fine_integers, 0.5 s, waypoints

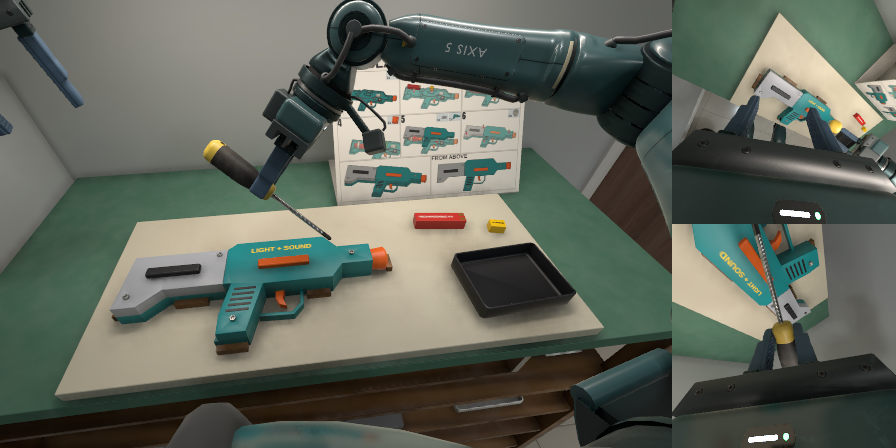R 472 -52 203, 0 61 -79, -86 41 31, 26. L 546 174 308, 3 -19 -98, 20 -96 19, 66. Base. Head -19 43. Camera 108 -27 458, 69 -24 -68, -33 -95 0
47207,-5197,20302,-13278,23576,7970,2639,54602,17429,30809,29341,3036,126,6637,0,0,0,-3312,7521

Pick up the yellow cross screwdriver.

45362,-4705,22361,-17620,17691,7405,63,46812,6881,32425,24176,395,62,6636,-16,10,-1,-3309,7520
